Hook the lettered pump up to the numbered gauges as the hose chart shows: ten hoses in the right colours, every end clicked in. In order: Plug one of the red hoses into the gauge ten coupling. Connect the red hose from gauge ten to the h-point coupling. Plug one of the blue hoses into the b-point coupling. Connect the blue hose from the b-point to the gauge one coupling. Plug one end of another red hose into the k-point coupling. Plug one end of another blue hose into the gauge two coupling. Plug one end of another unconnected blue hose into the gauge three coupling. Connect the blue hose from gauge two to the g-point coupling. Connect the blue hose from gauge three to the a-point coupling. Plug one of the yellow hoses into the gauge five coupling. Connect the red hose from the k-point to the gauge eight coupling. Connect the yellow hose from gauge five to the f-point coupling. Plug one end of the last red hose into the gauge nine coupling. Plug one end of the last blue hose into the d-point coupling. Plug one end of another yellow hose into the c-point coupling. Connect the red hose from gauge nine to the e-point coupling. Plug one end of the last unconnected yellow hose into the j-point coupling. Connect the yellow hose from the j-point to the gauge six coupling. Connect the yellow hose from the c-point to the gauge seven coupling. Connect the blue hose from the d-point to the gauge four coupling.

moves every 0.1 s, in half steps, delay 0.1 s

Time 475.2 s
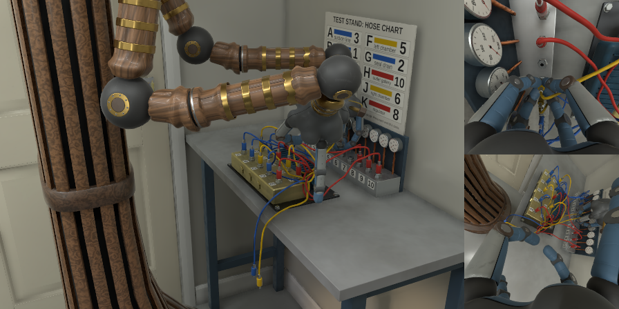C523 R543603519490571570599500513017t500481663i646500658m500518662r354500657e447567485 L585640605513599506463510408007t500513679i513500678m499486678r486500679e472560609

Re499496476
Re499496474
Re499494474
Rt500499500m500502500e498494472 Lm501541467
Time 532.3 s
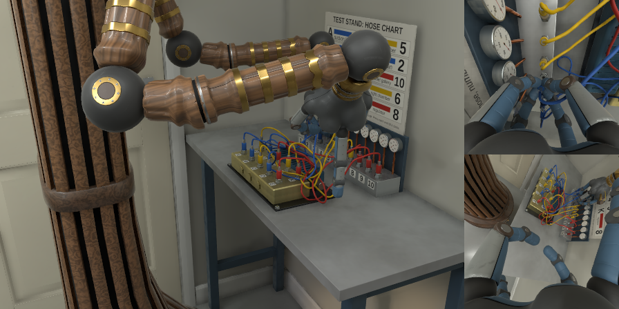C523 R549589498491571570599500513018t500482662i646500657m500519663r354500658e452554444 L577634626513599506463510408008t500512678i514500679m500485678r486499678e463564617

hold
hold
L496508501
L496516501
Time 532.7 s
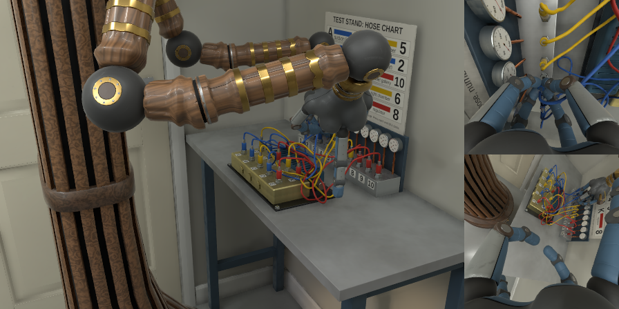C523 R549589498491571570599500513018t500482662i646500657m500519663r354500658e452554444 L577634626513599506463510408008t500512678i514500679m500485678r486499678e463564617

L496516501
L498512500
L498510500
L496508503t500477485i467500476m500532477r531501477
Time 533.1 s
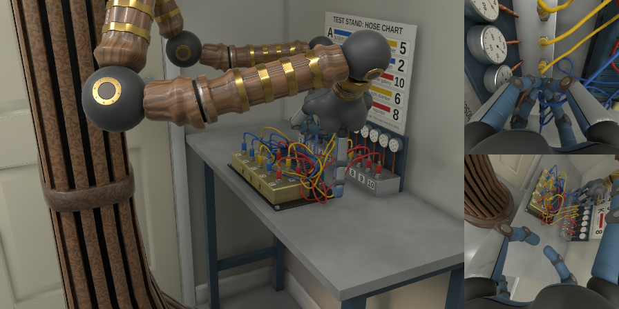C523 R549589498491571570599500513018t500482662i646500657m500519662r354500658e452554444 L577637625513599506463510408008t500512678i514500679m500485678r486499678e463564617

L496508503t500475482i463500472m500536473r535501473
L496506503t500472480i460500468m500539469r538501469
Lt500471479i458500466m500541468r540501468
hold
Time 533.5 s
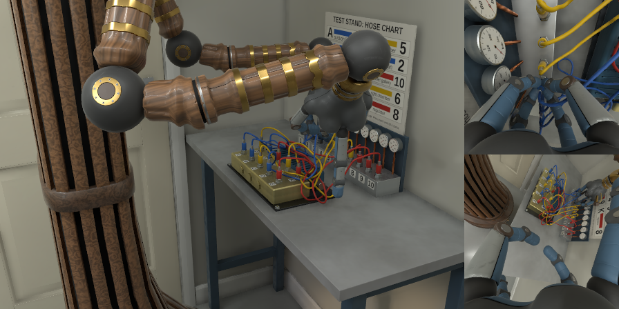C523 R549589498491571570599500513018t500482662i646500657m500519663r354500658e452554444 L577638625513599506463510408008t500512678i514500679m500485678r486499678e463564617

hold
L496506503
L496510503
L498514502
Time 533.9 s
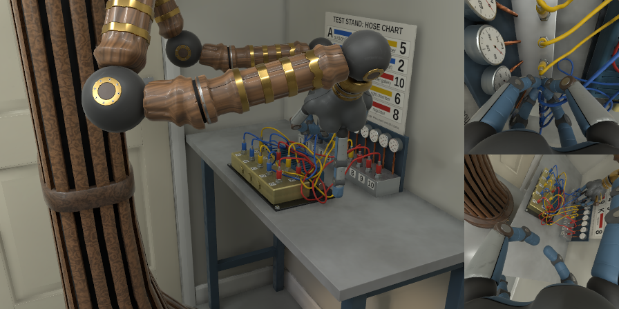C523 R549589498491571570599500513018t500482662i646500657m500519663r354500658e452554444 L577638626513599506463510408007t500512678i514500678m500485678r486499678e463564617

L498516502
L496516503
L496516503
hold
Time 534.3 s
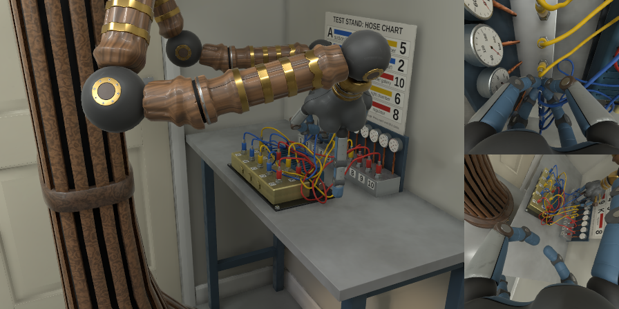C523 R549589498491571570599500513018t500482662i646500657m500519663r354500658e452554444 L577640626513599506463510408007t500512678i513500678m500485678r486499678e464564617

hold
L496508503
L496504503
L496500503
L496496503
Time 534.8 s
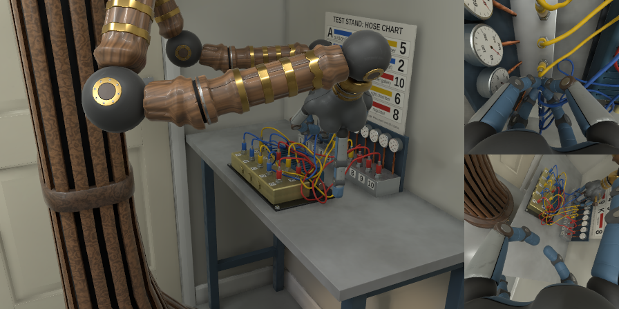C523 R549589498491571570599500513018t500482662i646500657m500519663r354500658e452554444 L577640626513599506463510408007t500512678i514500679m500485678r486499678e464564617

hold
L498496502
hold
hold
